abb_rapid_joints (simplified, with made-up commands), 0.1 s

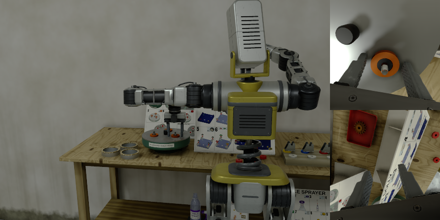R joints 114 0 -91 42 -72 106 -71, 530 -19 363, 1 0 -100, -90 -44 -1, 45. L joints 76 80 -86 117 84 -83 37, 360 354 99, 0 0 -100, 0 -100 0, 60. Torso joints 449. Base. Camera -1278 110 594, 96 17 -21, 17 -98 -3
T_ROB_R: MoveAbsJ [114.2,-0.5,-91.5,42.4,-72.4,106.2,-71.0], v10, fine, tool0;
T_ROB_R: g_MoveTo 45.1;
T_ROB_L: MoveAbsJ [76.1,79.6,-85.8,116.6,83.5,-82.6,37.4], v10, fine, tool0;
T_ROB_L: g_MoveTo 60.0;
Set_torso [449.4];
Set_base [0.0,0.0,0.0];

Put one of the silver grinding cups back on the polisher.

T_ROB_R: MoveAbsJ [114.2,-0.4,-91.5,42.5,-72.4,106.2,-71.0], v10, fine, tool0;
T_ROB_L: MoveAbsJ [76.8,80.1,-85.0,116.8,84.4,-83.8,37.0], v40, fine, tool0;
